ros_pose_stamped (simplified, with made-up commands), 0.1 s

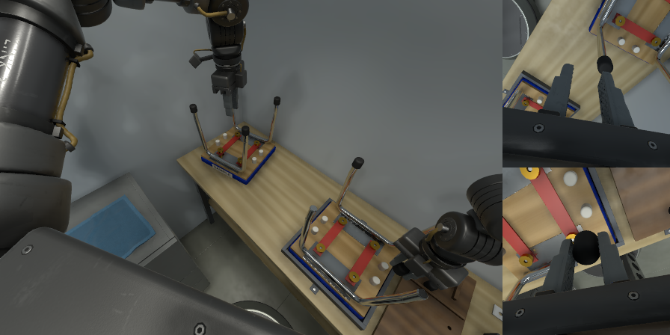R 373 -292 202, 0 0 -100, -65 -76 0, 26. L 601 249 410, 0 -1 -100, 100 -2 0, 29. Base. Camera 124 25 753, 61 21 -76, 32 -95 0
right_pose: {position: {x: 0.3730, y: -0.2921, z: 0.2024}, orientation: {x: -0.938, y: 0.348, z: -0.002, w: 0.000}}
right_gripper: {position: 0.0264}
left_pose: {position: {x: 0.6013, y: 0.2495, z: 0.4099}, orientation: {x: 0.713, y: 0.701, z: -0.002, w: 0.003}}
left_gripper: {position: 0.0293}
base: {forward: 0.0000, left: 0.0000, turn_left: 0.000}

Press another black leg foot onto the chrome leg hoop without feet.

right_pose: {position: {x: 0.3793, y: -0.2470, z: 0.2359}, orientation: {x: -0.945, y: 0.328, z: 0.000, w: 0.003}}
right_gripper: {position: 0.0004}
left_pose: {position: {x: 0.6010, y: 0.2496, z: 0.4099}, orientation: {x: 0.713, y: 0.701, z: -0.002, w: 0.003}}
